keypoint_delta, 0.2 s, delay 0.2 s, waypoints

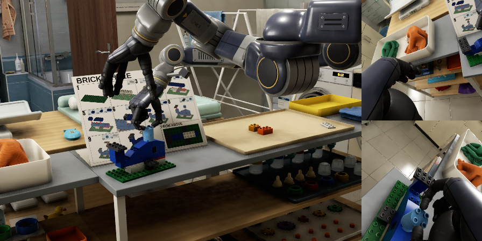R -111 365 1314, 1 100 0, -79 1 -61, 15, tips 19 25 107, 22 67 108, 6 45 63, -10 43 56, -22 42 51. L -114 195 1021, 0 100 0, 82 0 -58, 96, tips 15 12 123, 21 -106 124, 4 -106 125, -13 -107 122, -28 -104 102. Base. Camera 487, -1 25 97, 100 3 0

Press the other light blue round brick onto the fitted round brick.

R500499500504499505496500499t500496501i501504500m500500500r500500499l500500500 L500500500499500500499500500 B500500500
